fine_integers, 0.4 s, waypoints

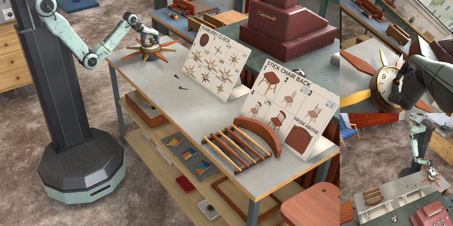R 39 603 76, 0 2 -100, 5 100 2, 8, tips 23 36 129, 24 73 131, 8 54 84, -14 51 74. Base. Camera 1886 -411 1105, -69 42 -60, 55 83 -5
3941,60264,7598,788,31368,284,835,2316,3584,12945,2377,7295,13106,825,5363,8403,-1351,5079,7450,0,0,0

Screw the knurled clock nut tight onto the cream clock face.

3843,60313,7493,791,31360,264,1298,1898,3381,12896,2836,7709,13055,826,5364,8330,-1348,5076,7382,-11,0,2
